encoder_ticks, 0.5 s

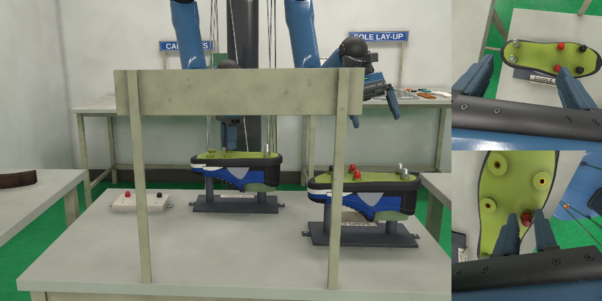R joints -28 19 89 0 -108 -93, 491 3 971, 0 0 -100, -86 -52 0, 25. L joints 19 19 100 0 -79 160, 639 408 1085, 61 21 -77, 6 -97 -21, 94. Torso joints 800. Base. Camera 1803 151 1304, -96 -12 -26, -12 99 -2
1729,2260,3063,2048,822,989,25,2265,2264,3189,2049,1146,3874,94,800,0,0,2048

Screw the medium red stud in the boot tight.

1730,2259,3063,2048,822,546,25,2265,2264,3190,2050,1146,3874,94,800,0,0,2048
